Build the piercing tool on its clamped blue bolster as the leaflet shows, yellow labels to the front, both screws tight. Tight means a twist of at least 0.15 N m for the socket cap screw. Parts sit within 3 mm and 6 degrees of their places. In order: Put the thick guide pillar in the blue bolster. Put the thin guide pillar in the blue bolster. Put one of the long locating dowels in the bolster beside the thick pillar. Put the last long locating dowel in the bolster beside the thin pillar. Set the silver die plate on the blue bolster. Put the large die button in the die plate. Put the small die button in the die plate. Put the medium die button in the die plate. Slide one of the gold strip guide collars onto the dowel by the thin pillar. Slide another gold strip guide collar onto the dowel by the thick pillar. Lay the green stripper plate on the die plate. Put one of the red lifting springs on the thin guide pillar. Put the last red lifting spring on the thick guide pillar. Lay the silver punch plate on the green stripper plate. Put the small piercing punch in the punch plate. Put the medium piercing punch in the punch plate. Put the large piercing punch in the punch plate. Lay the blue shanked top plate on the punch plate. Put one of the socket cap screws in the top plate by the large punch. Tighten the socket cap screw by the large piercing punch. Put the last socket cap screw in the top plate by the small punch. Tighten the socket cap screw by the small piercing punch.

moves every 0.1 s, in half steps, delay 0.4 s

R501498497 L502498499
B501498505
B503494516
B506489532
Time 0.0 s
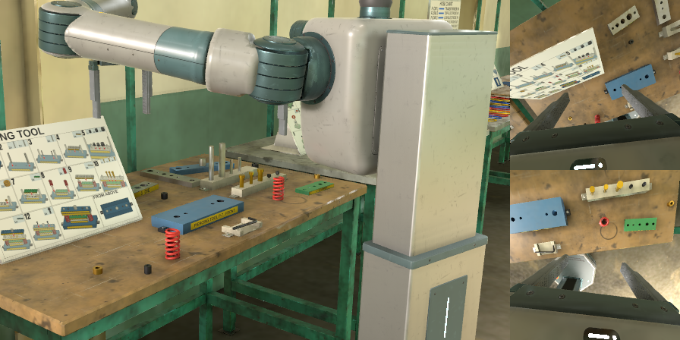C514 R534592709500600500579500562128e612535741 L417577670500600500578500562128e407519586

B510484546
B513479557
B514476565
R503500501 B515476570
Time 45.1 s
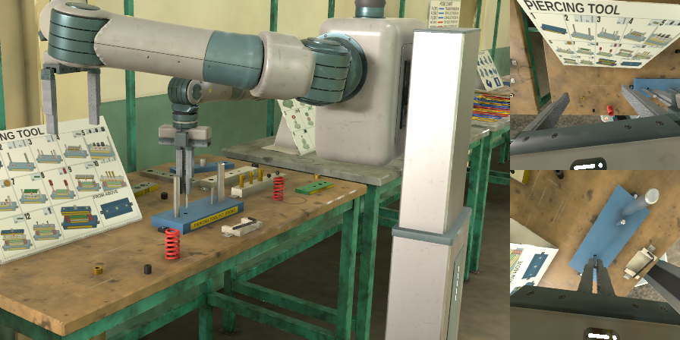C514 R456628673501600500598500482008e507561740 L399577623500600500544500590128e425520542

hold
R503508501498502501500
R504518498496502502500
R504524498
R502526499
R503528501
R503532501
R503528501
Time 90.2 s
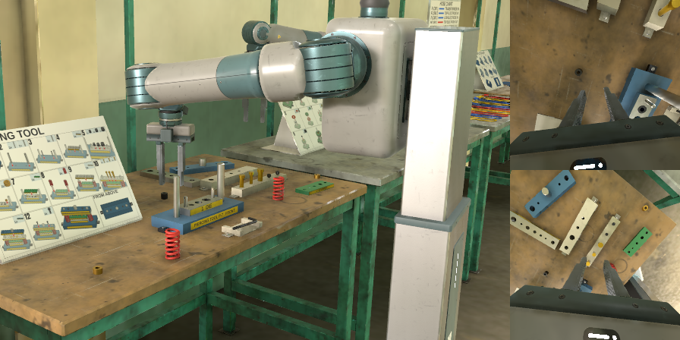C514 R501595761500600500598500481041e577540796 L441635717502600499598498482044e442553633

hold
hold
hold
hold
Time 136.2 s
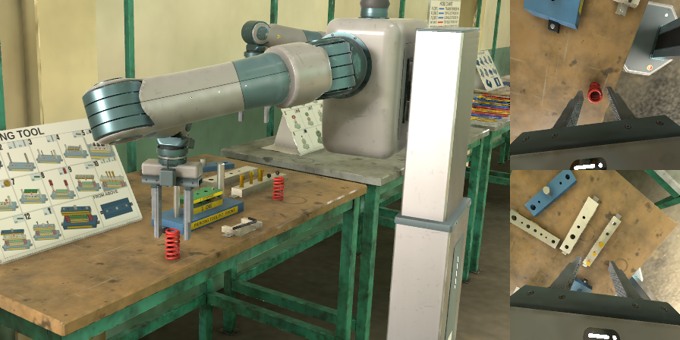C514 R500595761500600500598500482068e577540796 L455637611500600500598500482058e443551530

L502498499500500500460
L502498499500500500460
L501498497500500500460
hold
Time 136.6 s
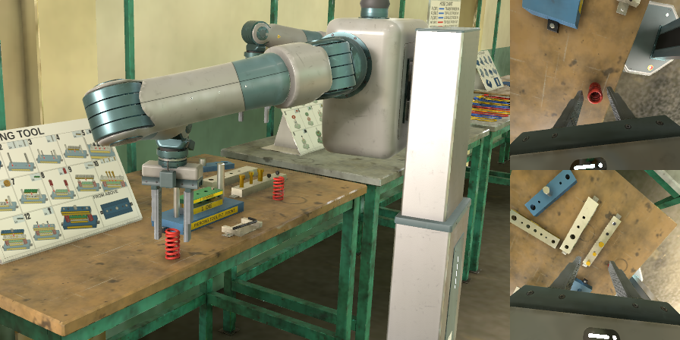C514 R501595761500600500598500482068e577540796 L455637611500600500598500482058e443551530

L502492499
L502478499
L502452499
L502418499e497456495
L500388504e494440497
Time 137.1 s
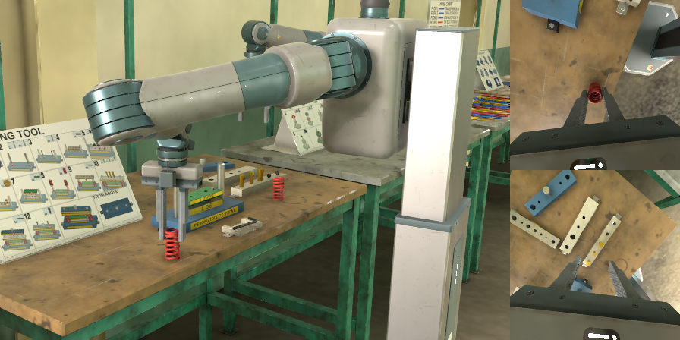C514 R501595761500600500598500482068e577540796 L455637611500600500598500482034e443551530

L500364513e488430508
L501362536e475434535
L499370568e458436571
Re498500501 L495394599e446446609
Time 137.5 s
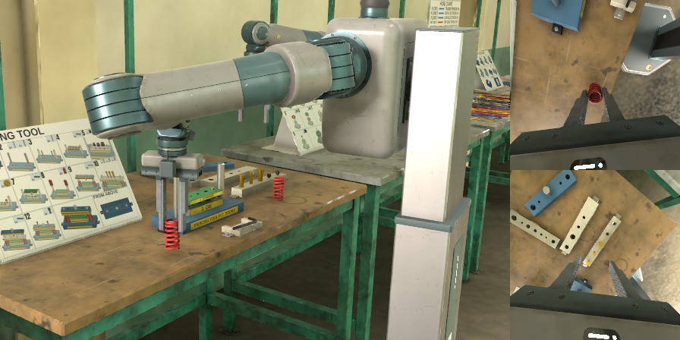C514 R500594761500600500598500482068e577540796 L455629611500600500598500482034e443548529

L493422625e442458636
L492448641e446470656
L492468650e454478663
L493484652
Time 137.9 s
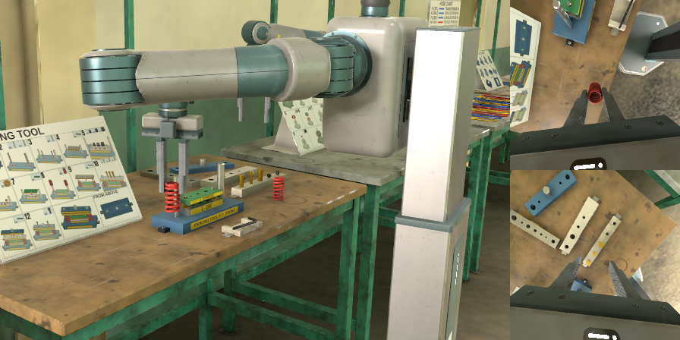C514 R501594760500600500598500482068e577540796 L455608618500600500598500482034e440537533

L494490649
L495492633
L495494608
L497496576
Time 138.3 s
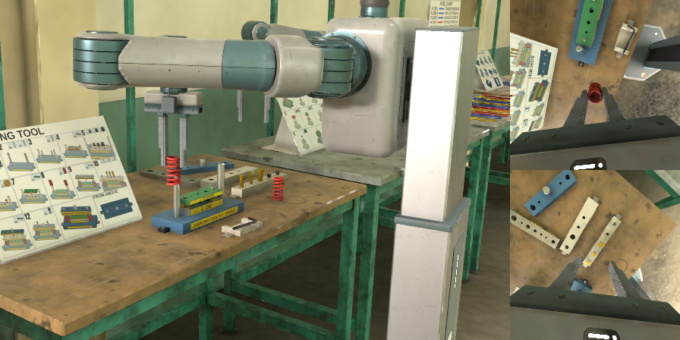C514 R500595761500600500598500482068e577539796 L453600640500600499598499482034e431531556

L498498548
L499498525
hold
hold
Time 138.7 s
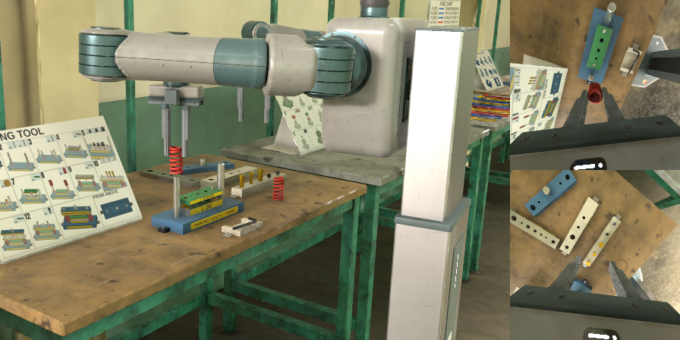C514 R501595761500600500598500482068e577539796 L452599661500600499598499482034e428530578

L500498500
hold
hold
hold
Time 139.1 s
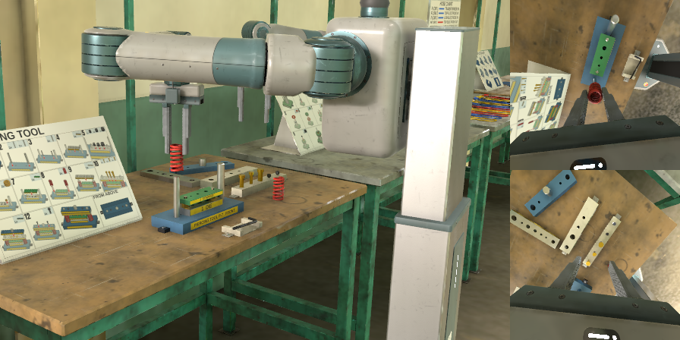C514 R501595761500600500598500482068e577539796 L452599666500600500598500482034e428531585

hold
hold
L502496495
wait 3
L501498497
hold
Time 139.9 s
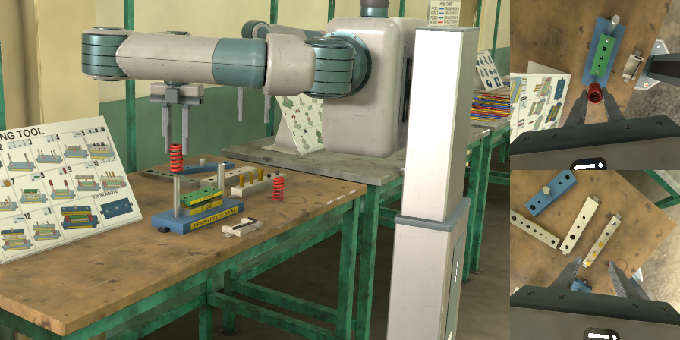C514 R501595761500600500598500482068e577539796 L452599666500600500598500482034e428531585

hold
L502508499
L503518501
L503524501
L502526499
L502536499
L501550497
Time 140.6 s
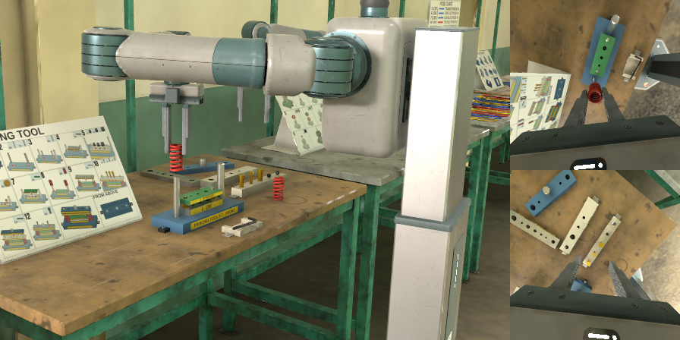C514 R501595761500600500598500482068e577539796 L452600666500600500598500482034e428531584

L501568497
L501582497e502550504
L501590497e503550505
L501592497
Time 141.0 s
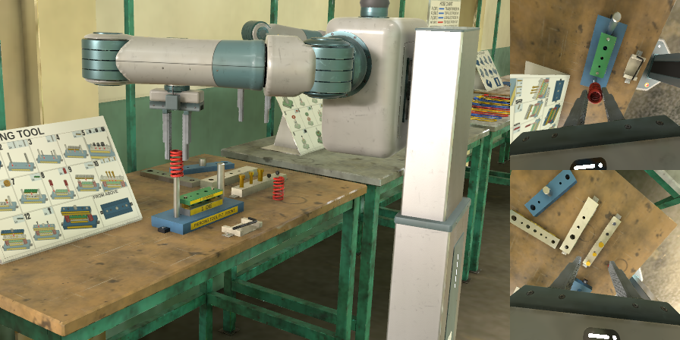C514 R501595761500600500598500482068e577539796 L452604666500600500598500482034e428534585

L501582497
L501568497
L501548497
L501530497
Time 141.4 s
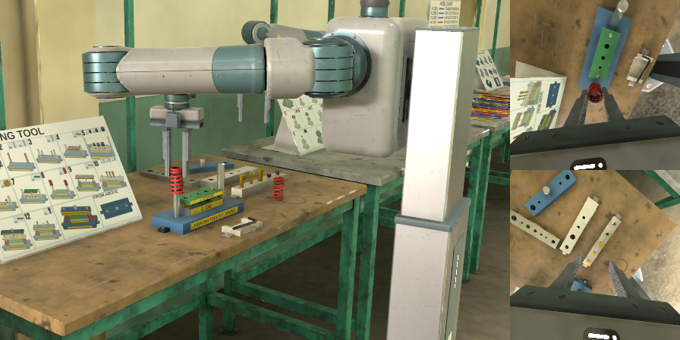C514 R501595761500600500598500482068e577539796 L452616666500600499598500482034e428541585

hold
hold
L501500497
hold
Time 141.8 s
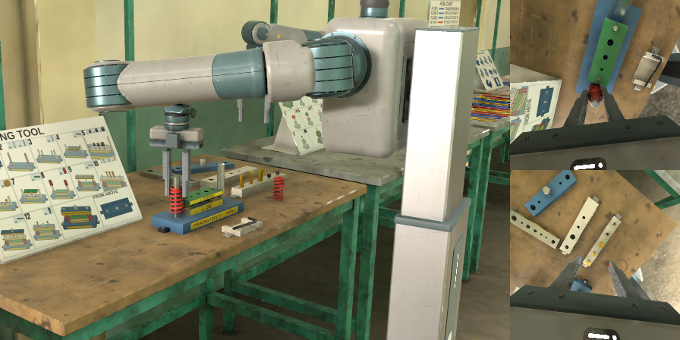C514 R501595761500600500598500482068e577539796 L452628666500600500598500482034e428548586

hold
R506508490502500499490 L501500497500500500515
R514520479 L501498497
R529542460 L501484497
R544564441 L501462497
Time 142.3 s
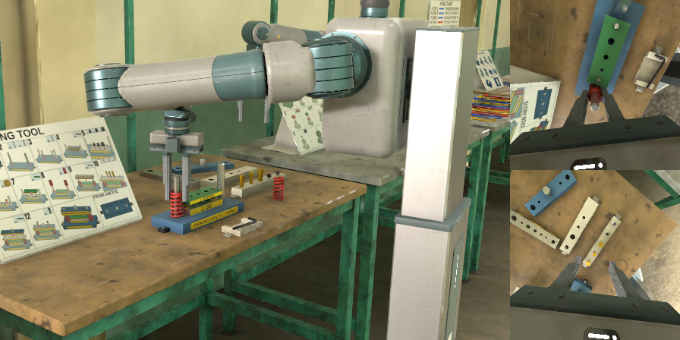C514 R501595761500600500598500482068e577539796 L452630666500600500598500482034e429549586

R558584425 L497424495
R566596414 L492394488
R568600410498500501500 L467380467
R565596412 L439382444e498426431
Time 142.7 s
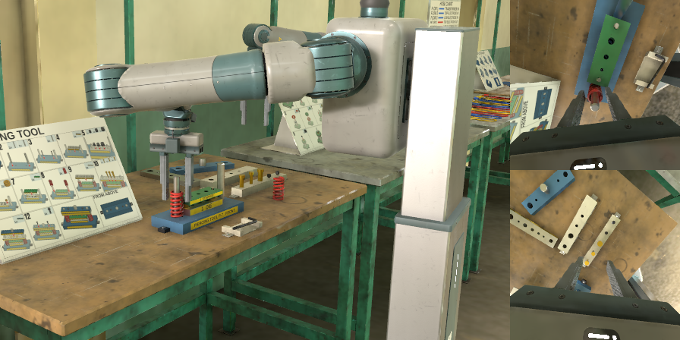C514 R502598758500600500598500482058e578540796 L452630666500600500598500482049e429549586

R555580424 L411406420e504436403
R543562439 L391428403
R530542458 L380448395
R518524475 L376456391
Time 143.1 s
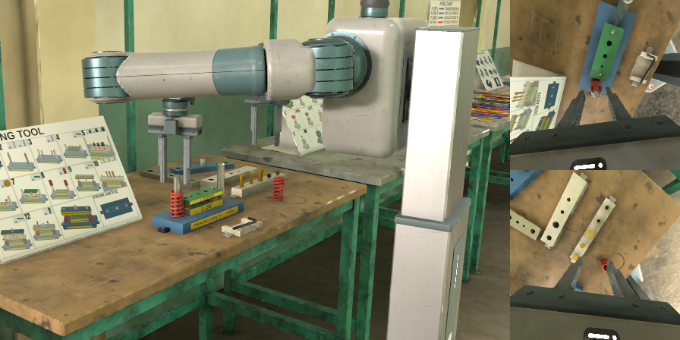C514 R512612746500600501598500482058e580547796 L450616665500600500598500482049e428541583

R511512486 L376460391
L379462394
L394466404e520484434
L411470420
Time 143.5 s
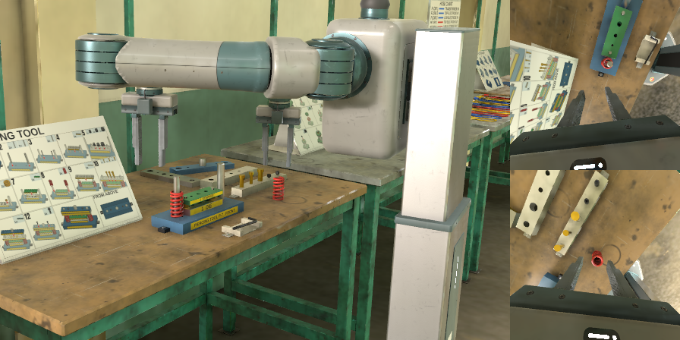C514 R519624736500600500598500482058e581555795 L434603651500600500598500482049e429532567

L436478441
L456484459
L473490474
L485492483
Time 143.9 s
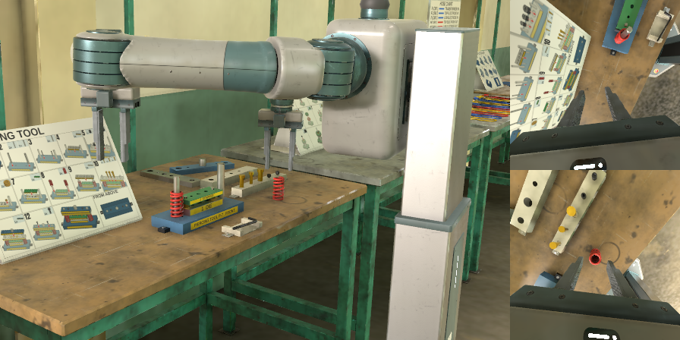C514 R520625735500600500598500482058e581556794 L415597635501600500598499482049e432531552

hold
L497496495
hold
hold
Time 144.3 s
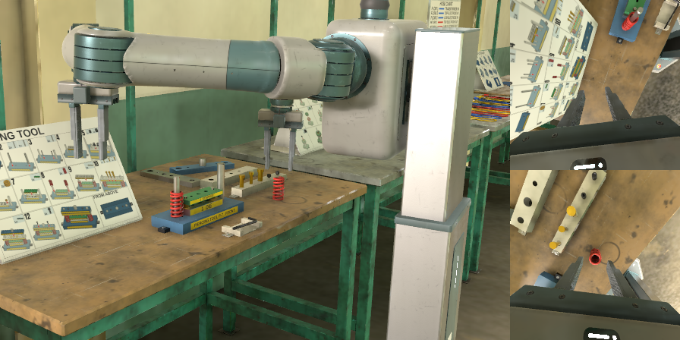C514 R520625735500600500598500482058e581556794 L406595627500600500598500482049e434529547

hold
hold
hold
L503498501
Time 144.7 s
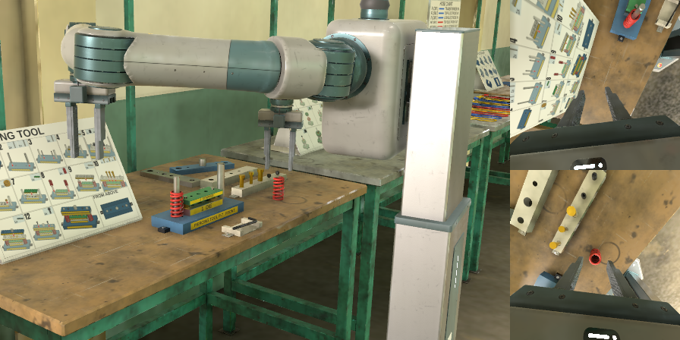C514 R520625735500600500598500482058e580556794 L404594626500600500598500482049e434529546

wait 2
R502508499
R502520499
R503538501
R503550501
R503552501
R502546499
R502532499
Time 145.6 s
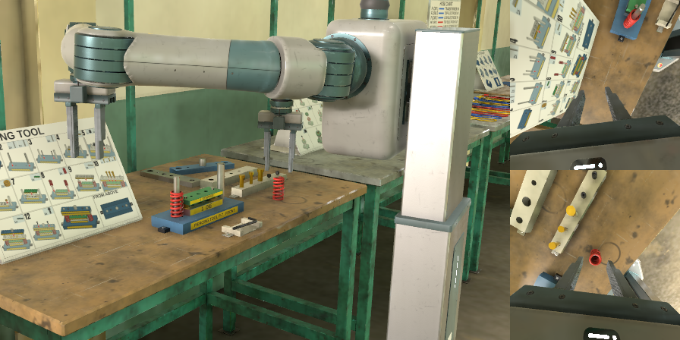C514 R520627735500600500598500482058e581556794 L404594626500600500598500482049e434529546

R502520499
R502510499
hold
hold
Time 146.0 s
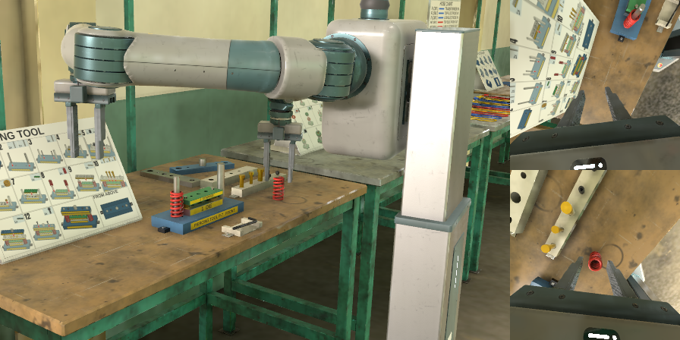C514 R520635735500600500598500482058e581560793 L404594626500600500598500482049e434529546

hold
R502500499500500500460
R502498499500500500460
R502498499500500500460
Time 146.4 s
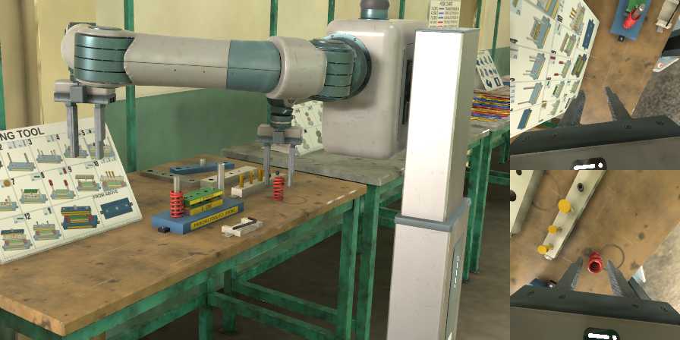C514 R520637735500600500598500482058e582562793 L404594626500600500598500482049e434529546

hold
R502496499
R502486499
R502468499
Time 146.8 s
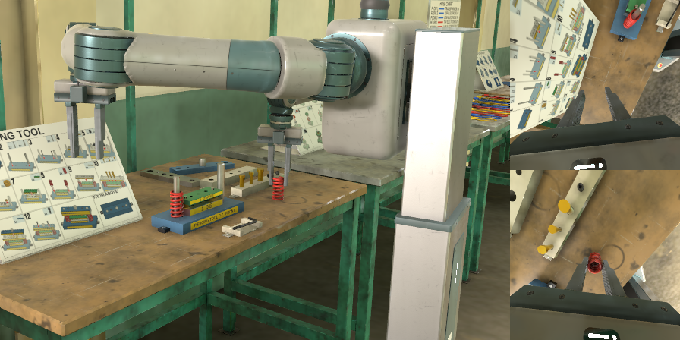C514 R520637735500600500598500482034e582562793 L404594626500600500598500482049e434529546

R501436497
R501406497
R495378494e475442508
R486362487e458434506
R464366469e423438499
R441380452
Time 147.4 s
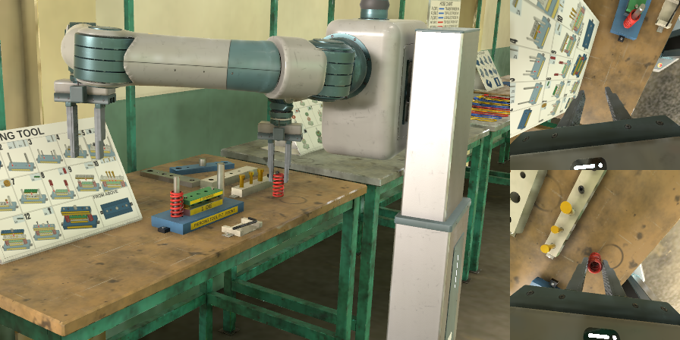C514 R520633735500600500598500482034e581560794 L404594626500600500598500482049e434529546

R414406434 L502500499
R397432423
R387458412
R382476408
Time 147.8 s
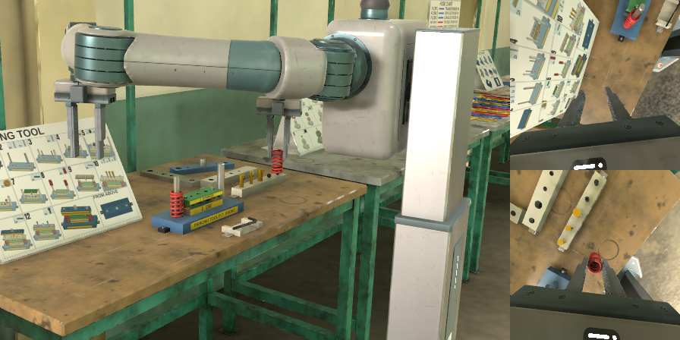C514 R518614733500600500598500482034e576551795 L405594626500600500598500482049e434529546

R385486409
R390490413e370496428
R408492426e398496438
R428494443e424496449
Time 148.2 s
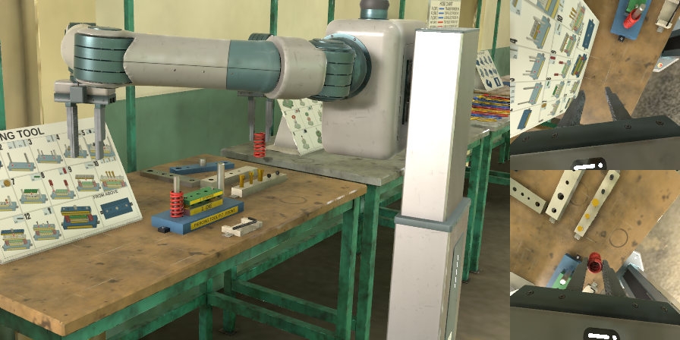C514 R503601722501600500598499482034e552546789 L404594626500600500598500482049e434529546

R454496463e449496463
R473498478
R488498490
hold
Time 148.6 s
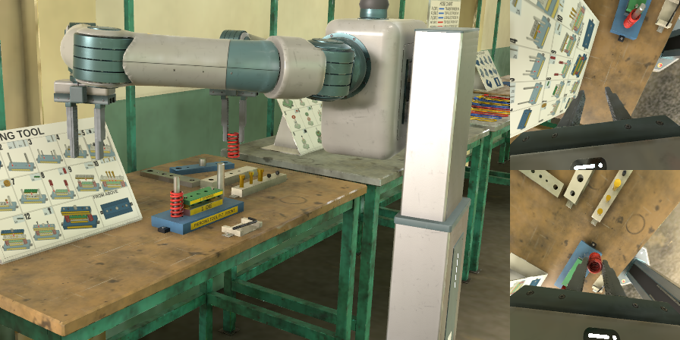C514 R485600708501600500598499482034e530545778 L404594626500600500598500482049e434529546

hold
hold
hold
hold
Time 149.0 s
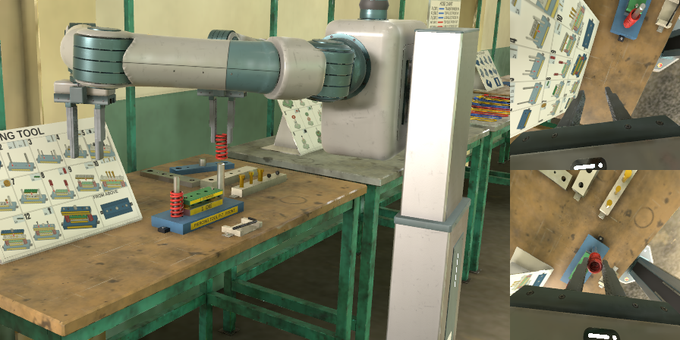C514 R478599703500600500598500482034e524545774 L404595626500600500598500482049e434529546

hold
R504498503
hold
hold
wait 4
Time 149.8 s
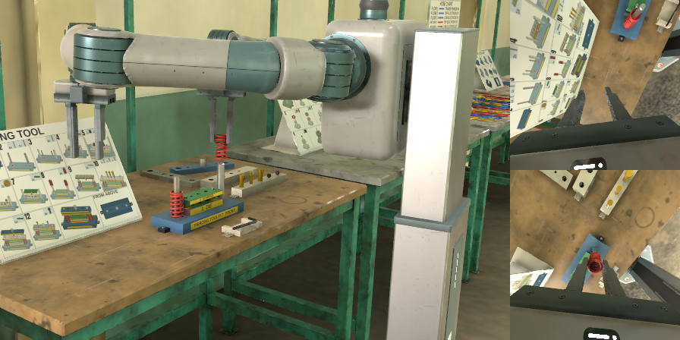C514 R478599703500600500598500482034e524545774 L404594626500600500598500482049e434529546

hold
R503508501
R503516501
R503522501
R503524501
R503538501
R503552501
R503570501
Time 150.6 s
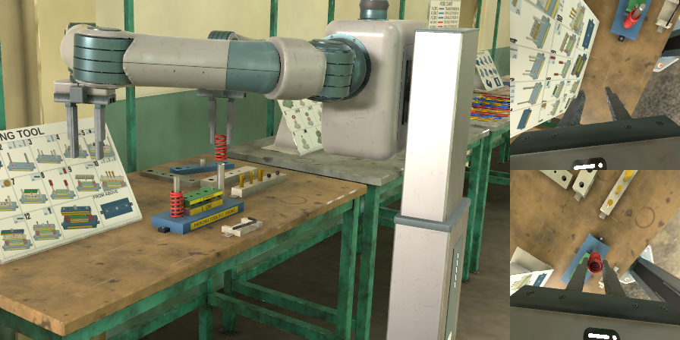C514 R478601704500600500598500482034e524546774 L404594626500600500598500482049e434529546

R503582501
R504590500
R504590500
R503580501
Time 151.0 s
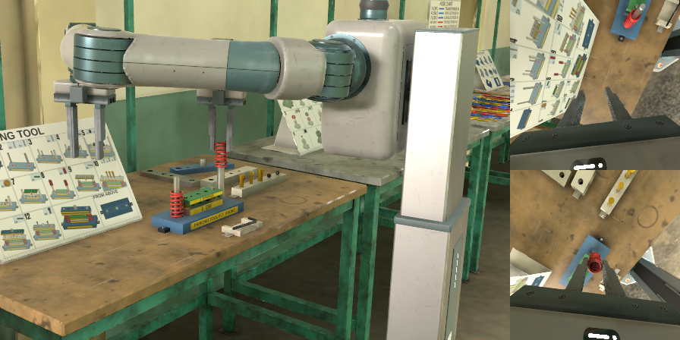C514 R478606704500600500598500482034e525549774 L404594626500600500598500482049e434529546

R503568501
R503548501
R503530501
R503514501
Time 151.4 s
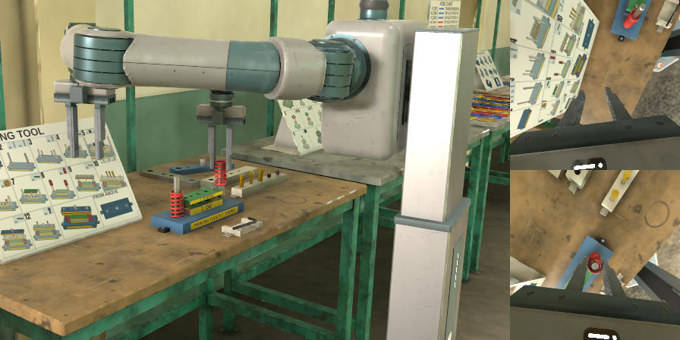C514 R478620704500600500598500482034e526558773 L404594626500600500598500482049e434529546

hold
hold
hold
R502500499500500500540
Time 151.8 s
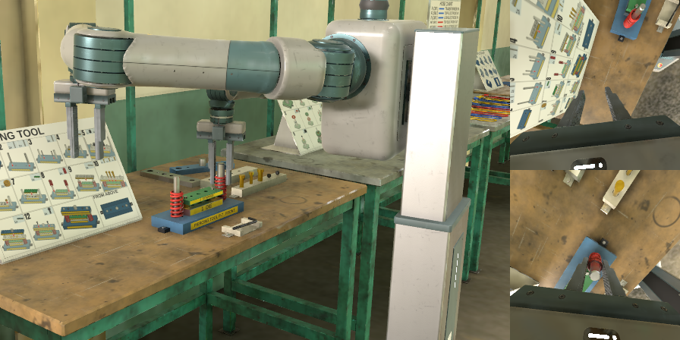C514 R478630704500600500598500482034e528564773 L404594626500600500598500482049e434529546

R502500499500500500540
R502500499500500500531
hold
R503490501
R503476501
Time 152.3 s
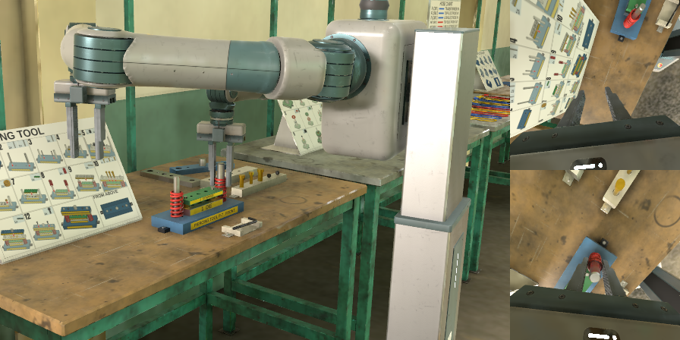C514 R478630704500600500598500482046e528564773 L404594626500600500598500482049e434529546

R499458516500496500500
R494446541500486500500
R484448574500474500500
R476464605500462500500
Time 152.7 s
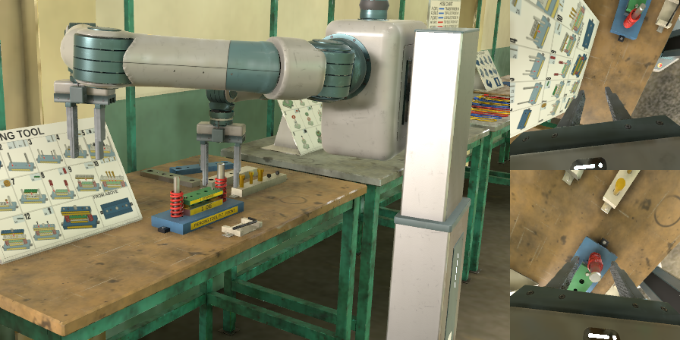C514 R478631704500600500598500482077e528564772 L404594626500600500598500482049e434529546

R466482626500454500500
R458496637500450500500
R450504638501448502500
R445510637501448502500
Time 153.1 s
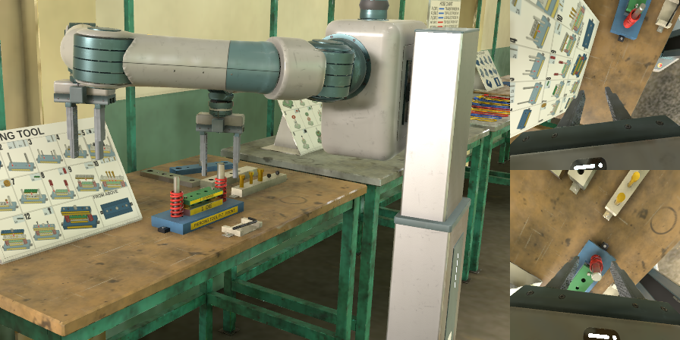C514 R477624709500600500599500488077e530559775 L404594626500600500598500482049e434529546

R441514634501448502500
R435516631501446502500
R429516627501446502500
R422516624501446502500
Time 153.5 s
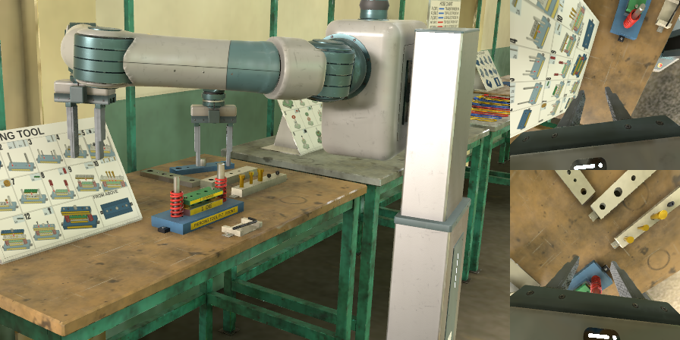C514 R470622729501600500599500514077e537555781 L405594626500600500598500482049e434529546

R416516620501446502500
R411518616503446501500
R410524610504448503500
R412532600504452503500
